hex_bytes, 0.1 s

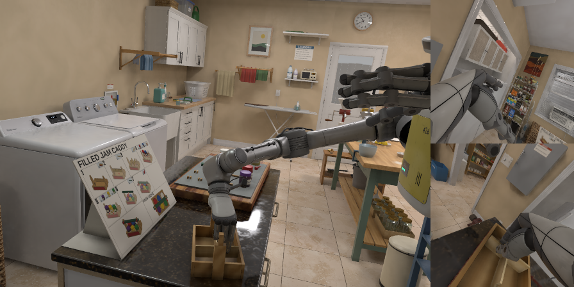R 73 490 813, 4 99 -13, 14 -13 -98, 0, tips 18 47 133, 18 60 136, 7 49 68, -11 47 60. L 220 30 467, -76 34 56, 65 40 64, 104, tips 9 10 133, 25 -112 135, 6 -113 135, -11 -113 131. Base. Camera 1465, 2 23 97, 100 -9 0

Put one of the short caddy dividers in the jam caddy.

7FD7FD8267EC7E27FCFFF800800800800800800800800800800800800800800800800800800000800800800800800800800800800800800800800800800
